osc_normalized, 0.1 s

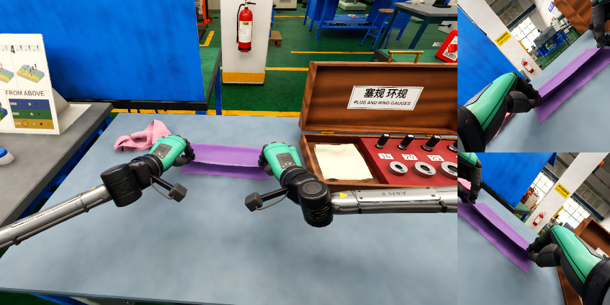R 530 -62 33, 53 14 -84, 81 21 55, 0, tips 14 41 125, 24 50 126, 4 49 125, -10 42 57, -22 41 51. L 543 154 31, 52 -15 -84, -80 26 -54, 0, tips 15 -42 126, 24 -51 126, 6 -50 125, -10 -42 57, -22 -41 51. Base. Head 4 36. Camera 149 6 443, 72 6 -70, 7 -100 -1

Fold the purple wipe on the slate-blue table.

[0.000, 0.000, 0.000, 0.000, 0.000, 0.000, 0.49, -0.002, -0.041, 0.003, -0.003, 0.033, 0.000, -0.001, 0.036, 0.000, 0.000, -0.003, 0.009, 0.000, -0.006, 0.017, 0.000, 0.000, 0.000, 0.000, 0.000, 0.000, 0.48, -0.002, 0.046, 0.001, 0.000, -0.034, 0.001, 0.000, -0.034, 0.000, 0.000, 0.003, 0.012, 0.000, 0.004, 0.012, 0.000, 0.000, 0.000, 0.000, 0.000]
